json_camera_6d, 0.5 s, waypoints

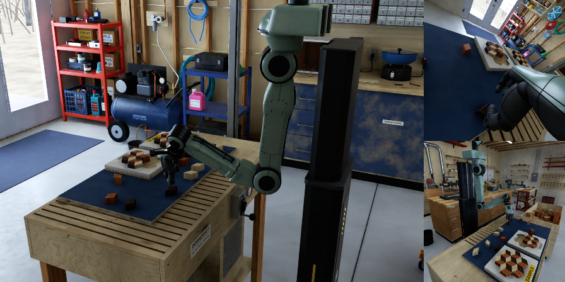R -171 156 1720, -1 93 37, -30 -35 89, 21, tips 23 28 128, 23 84 130, 8 52 89, -14 49 80. Base. Camera 827, 0 -93 -36
{"arm": {"position": [-0.171, 0.156, 1.720], "rotation": [-0.954, 0.106, -0.281, -0.300, -0.353, 0.886], "gripper": 0.021, "thumb": [0.023, 0.028, 0.128], "index": [0.023, 0.084, 0.130], "middle": [0.008, 0.052, 0.089], "ring": [-0.014, 0.049, 0.080]}, "base": [0.000, 0.000, 0.000]}

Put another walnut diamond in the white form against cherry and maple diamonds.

{"arm": {"position": [-0.163, 0.178, 1.713], "rotation": [-0.955, 0.108, -0.277, -0.297, -0.340, 0.892], "gripper": 0.022, "thumb": [0.023, 0.028, 0.128], "index": [0.022, 0.084, 0.130], "middle": [0.008, 0.053, 0.089], "ring": [-0.014, 0.049, 0.080]}, "base": [0.000, 0.000, 0.000]}
